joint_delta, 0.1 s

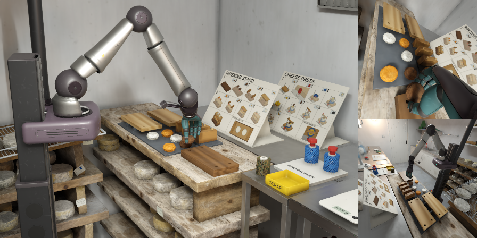R joints -16 51 -15 101 -98 -45 47, 520 148 81, 0 0 -100, 31 95 0, 48, tips 15 15 124, 21 78 126, 4 78 125, -12 73 122, -28 75 109. Torso joints 838. Base. Camera 156 -1744 768, 16 94 -30, 99 -17 0

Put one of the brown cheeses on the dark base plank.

R560540467425448434513485t501507499i500496499m500498499r500500500l500500500 B500500500
